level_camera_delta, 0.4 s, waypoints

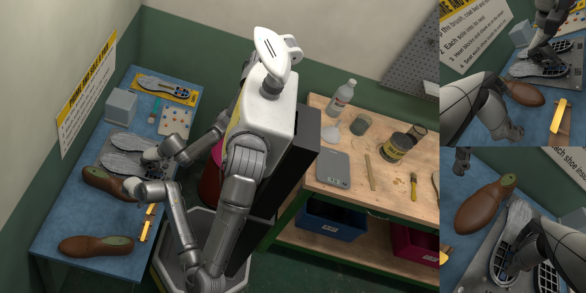R 39 1411 956, 20 98 -4, -93 20 30, 0, tips 18 39 123, 19 62 124, 7 47 72, -11 45 64. L -17 1336 775, 1 100 0, 63 -1 -77, 45, tips 12 -9 132, 16 -93 134, 7 -47 80, -11 -43 71. Base. Camera 1439, 18 76 62, 97 -24 0

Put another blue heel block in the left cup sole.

R501504500503500521500t501506497i500497498m500500500r500501499 L500500500t500500500i500500500m500500500r500500500 B500500500
